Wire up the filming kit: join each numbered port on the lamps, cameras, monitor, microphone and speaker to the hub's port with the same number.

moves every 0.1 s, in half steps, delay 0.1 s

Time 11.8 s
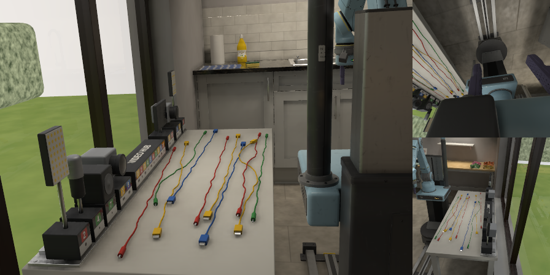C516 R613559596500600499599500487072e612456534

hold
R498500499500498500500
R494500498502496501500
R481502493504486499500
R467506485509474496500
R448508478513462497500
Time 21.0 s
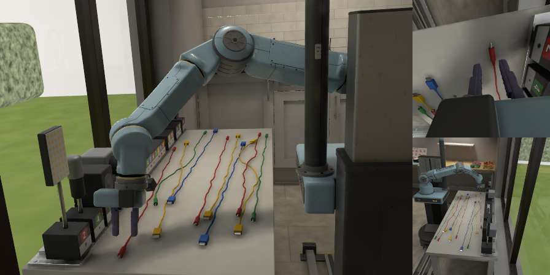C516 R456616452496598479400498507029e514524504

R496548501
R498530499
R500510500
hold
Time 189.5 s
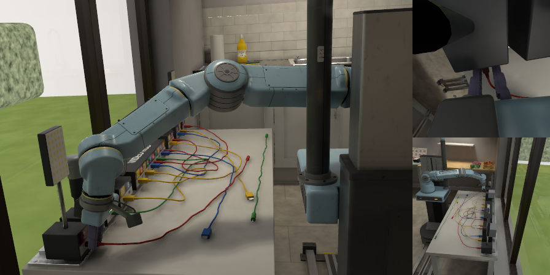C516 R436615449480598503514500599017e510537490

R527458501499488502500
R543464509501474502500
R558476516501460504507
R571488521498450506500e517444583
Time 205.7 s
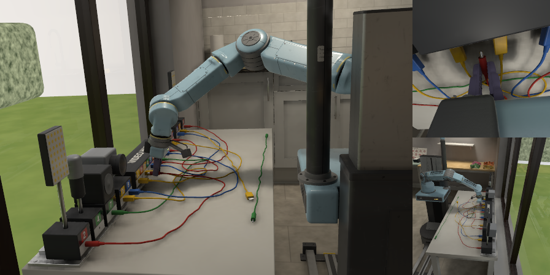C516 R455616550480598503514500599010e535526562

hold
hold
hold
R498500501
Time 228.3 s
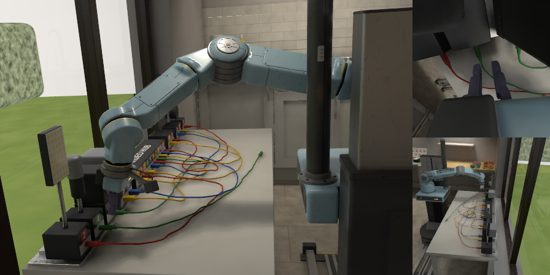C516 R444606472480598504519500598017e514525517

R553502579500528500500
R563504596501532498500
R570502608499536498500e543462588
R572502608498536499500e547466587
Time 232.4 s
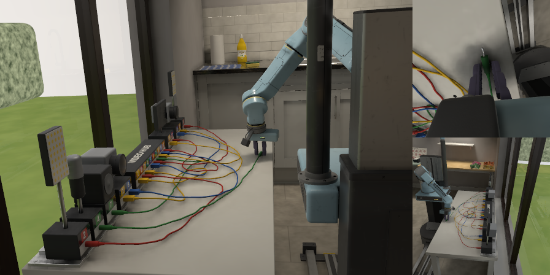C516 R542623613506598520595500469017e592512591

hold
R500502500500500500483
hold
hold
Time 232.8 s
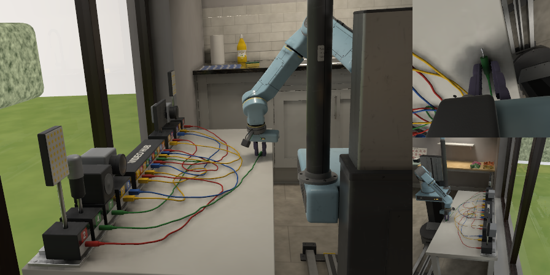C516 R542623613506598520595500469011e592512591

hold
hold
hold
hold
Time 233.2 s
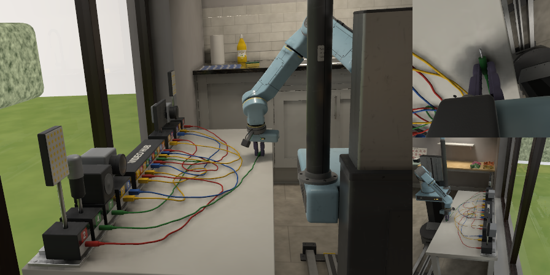C516 R542623613506598520595500469010e592512591

hold
R500488500
R498470499
R491448502500496500500
R476430504500488500500
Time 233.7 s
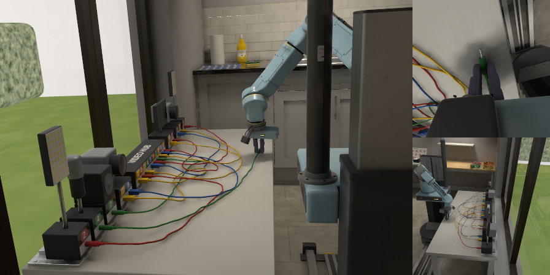C516 R541616613506598520596500470010e593507590

R447422506500470500500
R418424511501452498500e479482486
R397442514501440498500e467504493
R389462512500434500500e455522498
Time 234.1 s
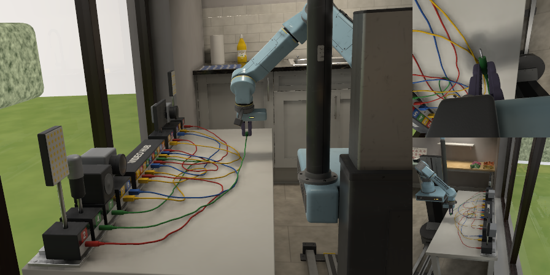C516 R522600615498598521600500509010e588503586

R387484499500430500500e448536502
R382496485500428500500
R381506464502430501500
R380508445502430501500
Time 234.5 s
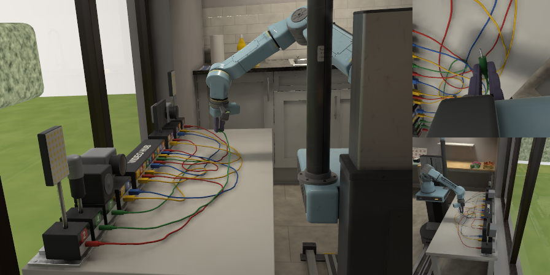C516 R496599610488598517581500559010e575511586

R379506434502430501500
R377506432500430500500e423550477
R394508430500430500500e432550477
R412510427500432500500e440542476
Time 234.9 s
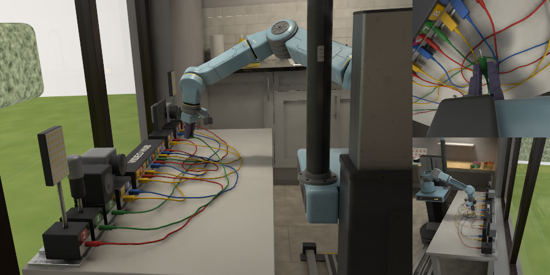C516 R471601595481598508539500592010e558521581

R440512424502444501500
R465518420499460502500
R478526422499478502500
R478536422500490500500
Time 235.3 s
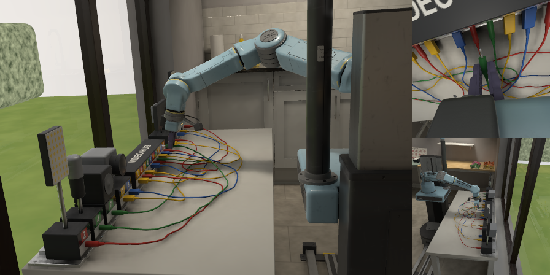C516 R463604580479598503515500599010e550525577

R476542427
R479540440e470524482
R484538460
R487536480
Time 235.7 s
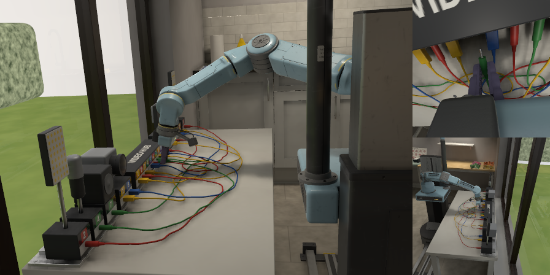C516 R459613567480598503513500599010e543529572

R491526494
R494512498
R498504499
hold
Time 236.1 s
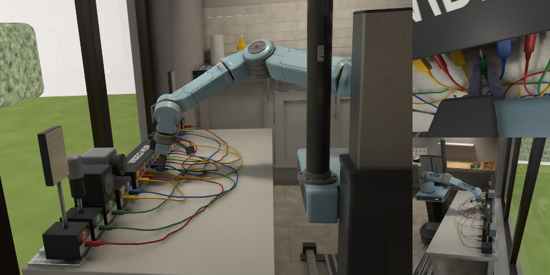C516 R457617566479598503513500599010e541532571

hold
hold
R498500501
R494500500
R492500500
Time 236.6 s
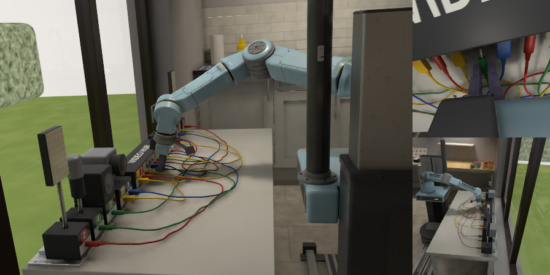C516 R457617566479598503513500599010e541533571

R490500499
R487500501500498500500
R487500501
R487498501500500500500
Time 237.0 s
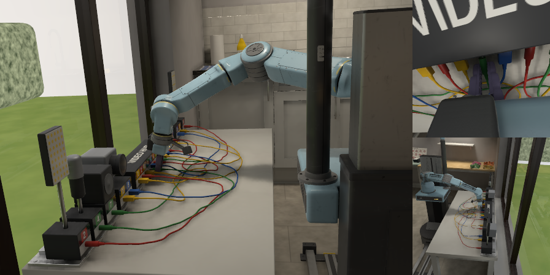C516 R454617567480598503512500599010e539534570

R485498502
R483502502
R485502502
R483502502
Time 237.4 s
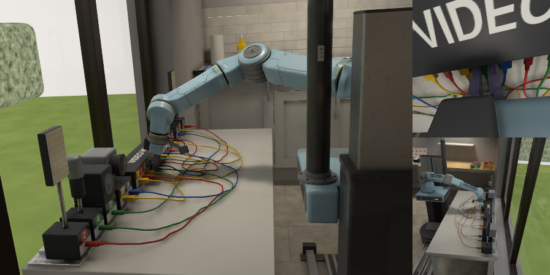C516 R452617567480598502513500599010e537535568

R481502503
R482502504
hold
hold
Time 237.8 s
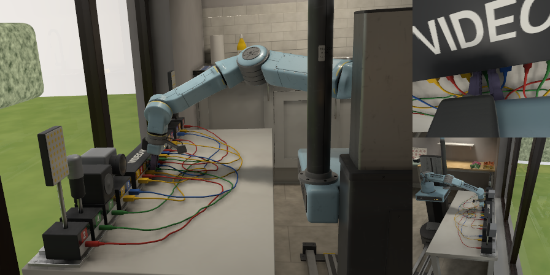C516 R451617567481598502513500599010e536536567

R491502502
R496502501
R500502500
R502502501
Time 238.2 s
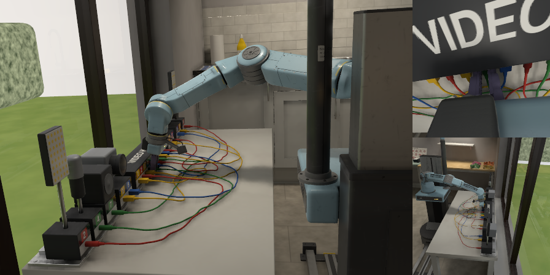C516 R451617567480598503513500599010e537536567

hold
hold
R501500498500500500510
R500500500500500500507
hold
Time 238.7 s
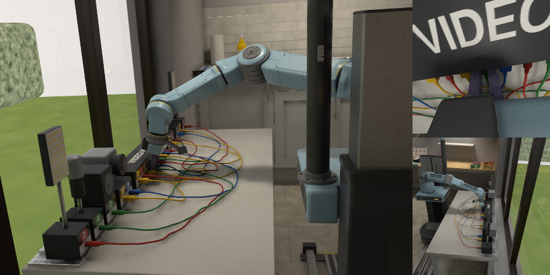C516 R451617567479598503513500599015e537535568

hold
R502494501
R504484499
R517462492
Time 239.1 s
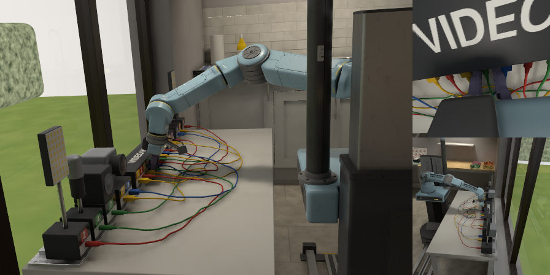C516 R451616567479598503513500599017e537534568

R536438481e533440517
R558418468e550418522
R576412456
R584416448499500498540
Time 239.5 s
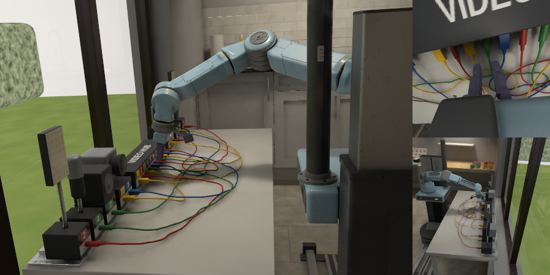C516 R463599560479598503513500599017e548517572

R587428447499500498540
R576442454499500498540e556430500
R559456464499500498540e543452501
R537474477498500499528
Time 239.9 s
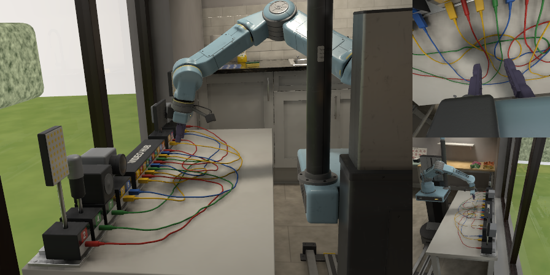C516 R478587551480598503513500599051e560500572

R515490490500498500500
hold
hold
hold
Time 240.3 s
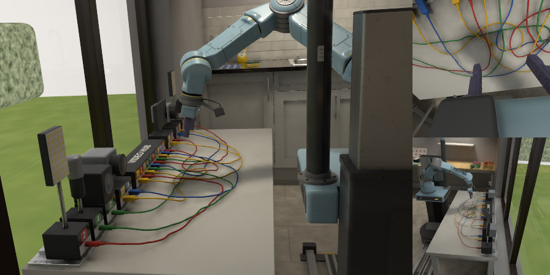C516 R482584549480598503513500599072e561499571

hold
hold
hold
hold
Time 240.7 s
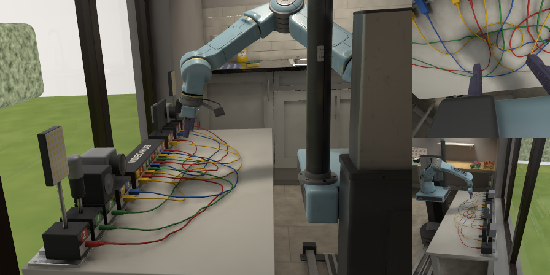C516 R482584549480598503513500599072e561499571

hold
hold
hold
hold
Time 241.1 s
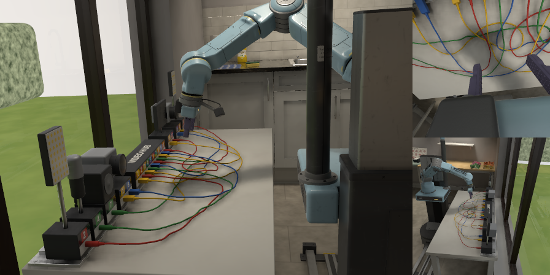C516 R482585549480598503513500599072e561499571

done
